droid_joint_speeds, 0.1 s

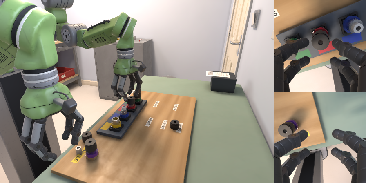R joints 12 -34 96 50 122 145 -146, 444 -272 108, 0 0 -100, -24 -97 0, 40, tips 18 -28 147, 18 28 147, -18 28 147, -18 -28 146. L joints -19 -24 96 31 48 -131 134, 468 63 88, 0 0 -100, -38 -92 0, 37, tips 18 26 146, 18 -26 147, -18 -26 147, -18 26 147. Torso joints 733. Base. Camera 729 -501 374, -33 85 -40, 94 35 -2

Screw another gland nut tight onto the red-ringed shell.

[0.00, 0.01, 0.00, 0.00, 0.00, 0.00, 0.00, 0.69, 0.000, 0.000, 0.000, 0.000, 0.000, 0.000, 0.000, 0.000, 0.000, 0.000, 0.000, 0.000, -0.03, 0.08, -0.01, -0.18, -0.10, 0.17, 0.79, 0.71, 0.000, 0.000, 0.000, 0.000, 0.000, 0.000, 0.000, 0.000, 0.000, 0.000, 0.000, 0.000, 0.000, 0.000, 0.000, 0.00]
